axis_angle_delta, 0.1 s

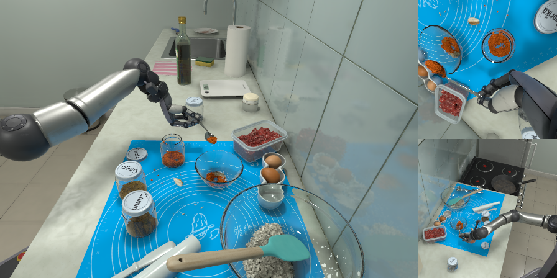R 633 -445 110, 68 -70 -19, -17 10 -98, 0, tips 13 34 104, 19 44 105, 7 44 104, -8 36 47. Camera 221 -879 472, 59 55 -59, 70 -72 3

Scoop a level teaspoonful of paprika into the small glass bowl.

position: 2.4 -2.9 -0.7; rotation: 0.39 -0.25 -0.89 11.0; thumb: 0.2 1.8 -0.8; index: -0.2 -1.1 -0.4; middle: -0.2 -0.8 -0.5; ring: 0.0 0.0 0.0
